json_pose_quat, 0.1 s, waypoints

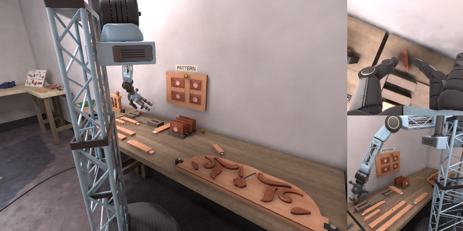R 109 864 57, 27 37 -89, 85 -53 3, 34, tips 0 -30 176, 30 125 157, 0 28 178, -30 124 158. Camera 85 -830 584, 20 92 -35, 98 -22 -2
{"arm": {"position": [0.109, 0.864, 0.057], "rotation": [0.101, -0.849, -0.473, -0.213], "gripper": 0.034, "thumb": [0.000, -0.030, 0.176], "index": [0.030, 0.125, 0.157], "middle": [0.000, 0.028, 0.178], "ring": [-0.030, 0.124, 0.158]}}

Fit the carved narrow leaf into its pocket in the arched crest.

{"arm": {"position": [0.111, 0.865, 0.037], "gripper": 0.035, "index": [0.030, 0.124, 0.157], "ring": [-0.030, 0.125, 0.157]}}
